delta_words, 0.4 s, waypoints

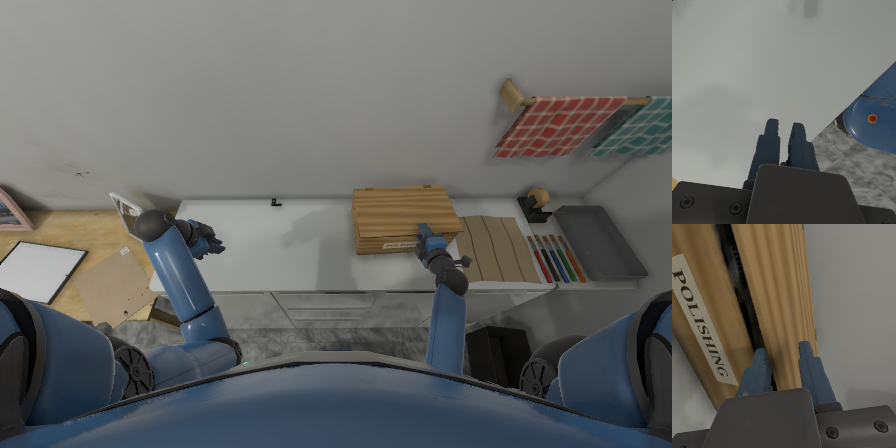R 274 709 414, -5 42 90, -2 -91 42, 30. L -357 693 353, 18 95 26, 55 12 -82, 13. Base. Head 0 58. Camera 882, 0 85 53, 100 0 0

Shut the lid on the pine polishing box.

R down 3 near 1 tipaway 0 close 1 L down 1 cw 1 B500500500
